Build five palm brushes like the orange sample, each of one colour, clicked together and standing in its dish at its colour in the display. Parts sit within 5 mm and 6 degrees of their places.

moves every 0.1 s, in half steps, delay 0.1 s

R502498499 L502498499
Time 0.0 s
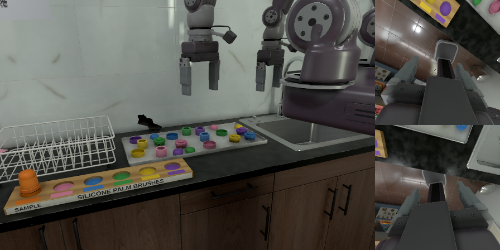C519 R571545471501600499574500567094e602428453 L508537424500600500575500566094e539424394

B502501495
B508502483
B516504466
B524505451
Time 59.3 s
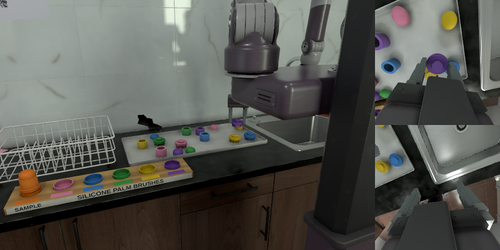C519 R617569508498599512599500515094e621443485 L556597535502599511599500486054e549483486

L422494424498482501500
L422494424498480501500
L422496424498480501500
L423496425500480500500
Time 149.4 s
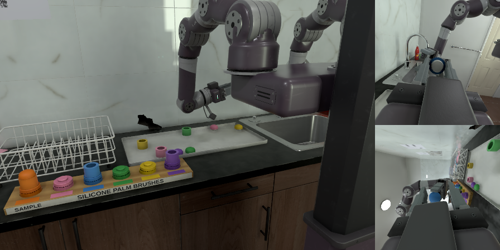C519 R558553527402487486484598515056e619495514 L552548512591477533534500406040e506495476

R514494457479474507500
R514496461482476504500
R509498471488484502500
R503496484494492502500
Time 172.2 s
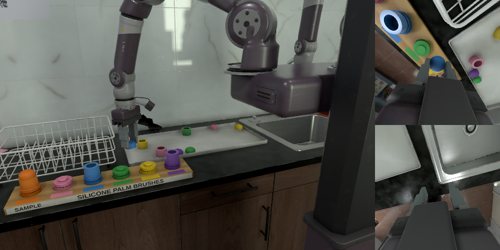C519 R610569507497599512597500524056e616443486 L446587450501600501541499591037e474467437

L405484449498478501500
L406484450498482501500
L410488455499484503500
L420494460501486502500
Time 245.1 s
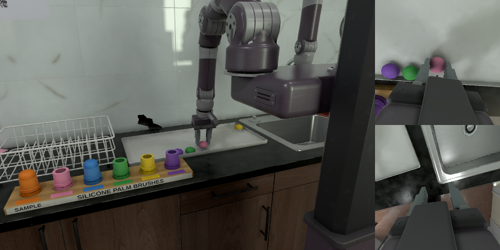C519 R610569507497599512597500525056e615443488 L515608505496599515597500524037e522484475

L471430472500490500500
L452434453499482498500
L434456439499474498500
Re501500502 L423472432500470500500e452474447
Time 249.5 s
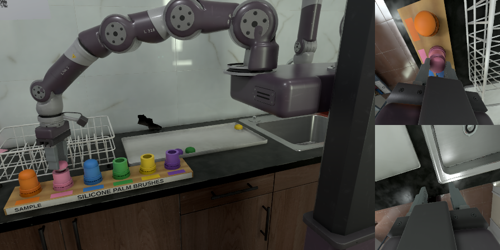C519 R610569507497599512597500525056e615443489 L399594425497600500511501599037e460498418

L502516499
L503520497
L503528497
L504532499
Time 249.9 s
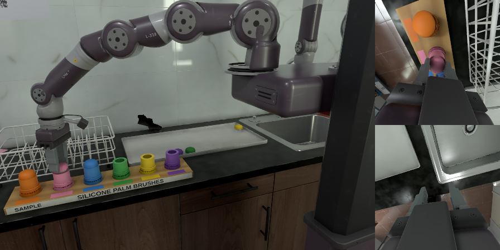C519 R610569507497599512597500525056e615442489 L399594425496600500511500599037e460501417

L504534499
hold
hold
hold
L506536498
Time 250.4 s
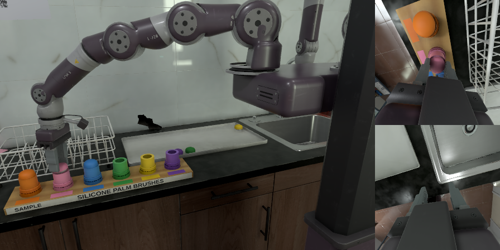C519 R611569507497599512597500525056e615443489 L399594425495600500511500599037e460502417

L506538498
hold
L506540498
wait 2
L506524498
L506508498
L506498498
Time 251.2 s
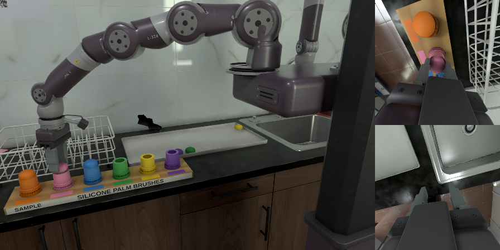C519 R611569507497599512597500525056e615443489 L399594425495600500511500599037e460501418

L506492498500500500500
L504488499500500506500
L504486499503500514500
L502490499503500516500
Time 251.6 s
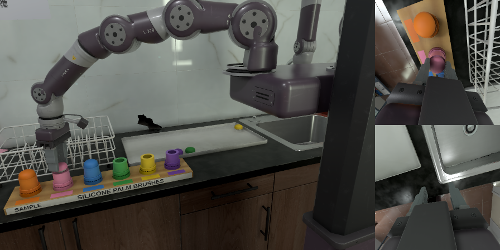C519 R609568507498599512597499525056e615442489 L399594425494600500511501599037e460497418

L501494497501500515500
L501498497
L502502499
L502510499
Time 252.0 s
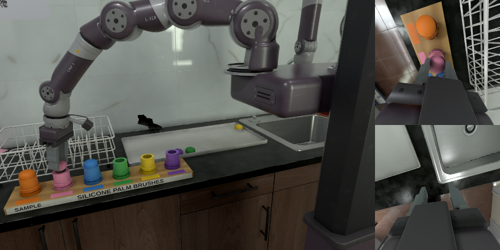C519 R610568507497599512597500525056e615442489 L399593425485599501511501599037e461491417

L502514499
L504518499501500502500
L506522498
L506528498
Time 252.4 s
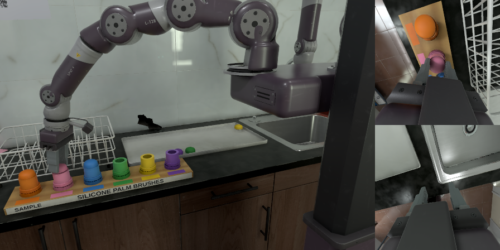C519 R610568507497599512597500525056e615442489 L399595425484599501511500599037e460493418

L504534499
hold
hold
hold
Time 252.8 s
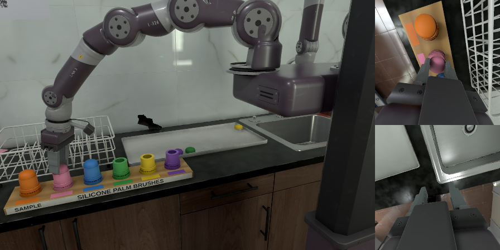C519 R611569507497599512597500525056e615443489 L399595425483598501511501599037e460494418

hold
L504524499
L504516499
L504514499
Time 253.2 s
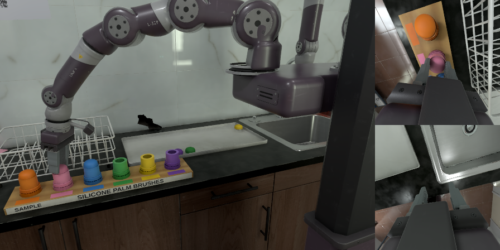C519 R611569507497599512597500525056e615443489 L399595425483598501511501599037e460494417

L504514499501500497517
hold
L502510499
hold
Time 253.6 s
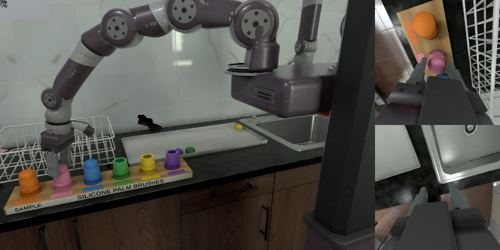C519 R610569507497599512597500525056e615443489 L399597425484599502511500599054e460495417

L506492500
L506474500
L509458501500502500500
L534450511499504498500
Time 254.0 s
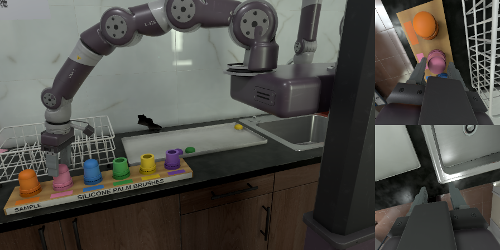C519 R610568507497599512597500525056e615442489 L399595425484599502511500599054e461492417

L564450524499506496500
L587466535499510496500
L599486539501512496500
L599498541500514494500
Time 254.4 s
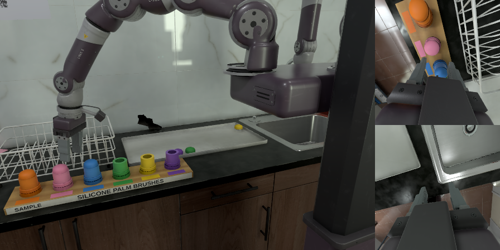C519 R610569507498599512597500525056e615443489 L414586431486599502517500599054e466473422

L598502544498516494500
L597504546498518494500
L596504549500520494500
L596506551500522494500
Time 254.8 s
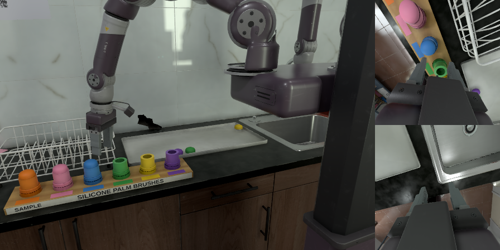C519 R610569507498599512597500525056e615442489 L432586440489599502528501596054e471468428

L595508553498522494500
L591510559498524494500
L588512562498528494500
L586514563499530496500
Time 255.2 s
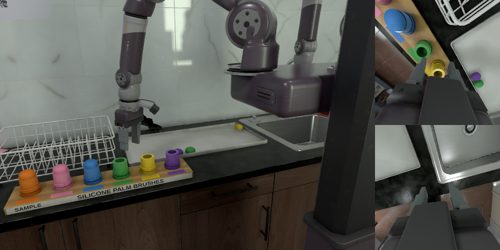C519 R610569507497599512597500525056e615442489 L454589454493600502546501589054e480465442

L585516566499528496500
L581518567498520494500
L580520569498508494500
L578522570499496496500
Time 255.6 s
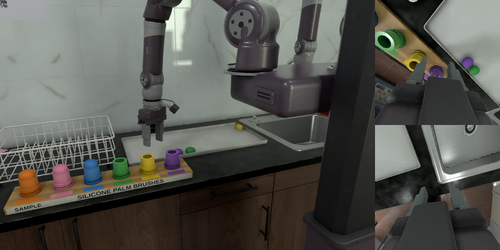C519 R610569507497599512597500525056e615442489 L469592466496600502560501580054e487467452

L576524571501490496500
L568526565501488496500
L555528555499490496500
L535528534499494498500
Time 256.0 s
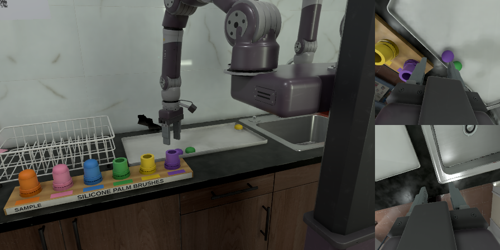C519 R610569507497599512597500525056e615442489 L485597481499600500555501583054e497472465

L515524514502496499500
L505514502
L502508499
hold
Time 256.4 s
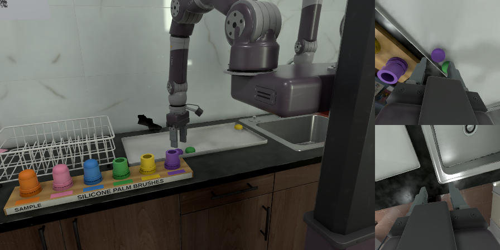C519 R610569507497599512597500525056e615442489 L490602486499600499553501585054e500478469

hold
hold
hold
L499498498
hold
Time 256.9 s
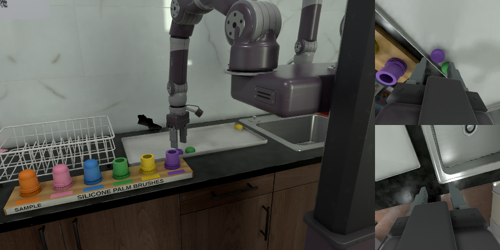C519 R610569507497599512597500525056e615442489 L490603486500600500553500585054e500478469

L499498498
hold
hold
L496508501
L492518503500502500500
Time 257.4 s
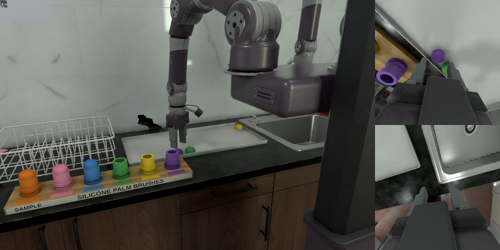C519 R610569507497599512597500525056e615442489 L489603486500600500553500585054e500478469

L494524502
L498526501502500499500
L500524500
L501522497500500500500
